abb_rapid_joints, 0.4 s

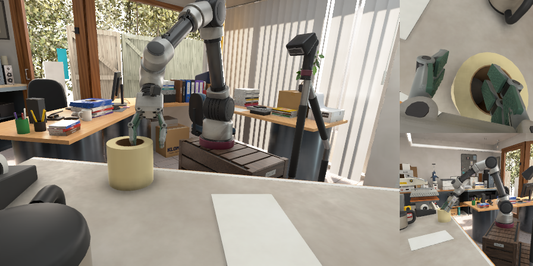R joints -20 14 112 54 29 99, 772 167 1029, 36 55 -75, 85 -53 1, 67. Camera 1059 747 1229, -61 -74 -26, -78 63 4
MoveAbsJ [-20.0,14.1,112.4,54.0,29.5,99.4], vmax, fine, tool0;
g_MoveTo 66.9;

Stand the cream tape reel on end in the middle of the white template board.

MoveAbsJ [-20.0,14.1,112.4,53.9,29.6,99.5], vmax, fine, tool0;
g_MoveTo 28.9;
